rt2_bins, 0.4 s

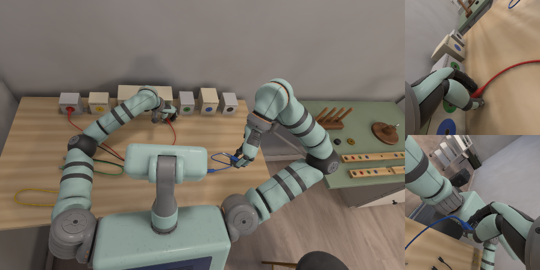R 274 -207 1107, 8 24 -97, -94 33 0, 9, tips 13 28 104, 18 50 105, 4 50 105. L 634 -59 812, 0 1 -100, -37 93 1, 26, tips 13 -20 105, 18 -59 105, 4 -58 105. Base. Camera 4 39 1653, 53 -24 -81, -15 -97 19

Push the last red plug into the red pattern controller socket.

0 128 128 128 128 128 128 255 128 128 128 128 128 128 128 128 128 127 128 128 128 128 128 208 127 123 128 128 132 128 128 132 128 128 128 128
